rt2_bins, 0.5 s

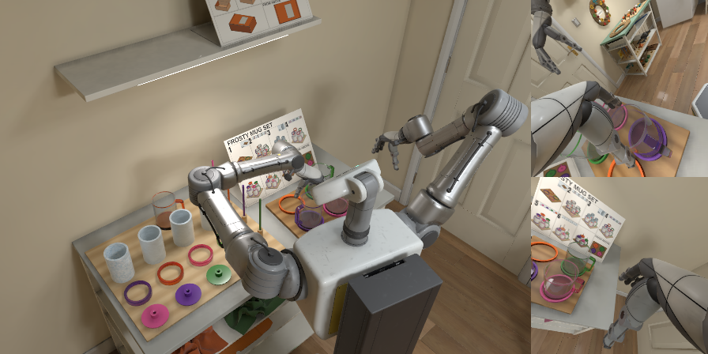R 489 -465 269, 0 0 -100, 100 0 0, 104, tips 9 -10 133, 25 112 135, 7 113 135, -11 113 131. L 522 -167 160, 1 -2 -100, 36 93 -1, 97, tips 9 6 134, 26 -105 137, 7 -108 135, -11 -44 70. Base. Camera -547 536 1320, 69 -33 -64, -42 -91 1

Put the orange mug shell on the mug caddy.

0 128 128 128 128 128 128 0 128 128 128 128 128 128 128 128 128 128 128 128 156 188 159 128 129 183 0 128 130 128 128 126 128 128 126 128 128 128 128 128 128 128
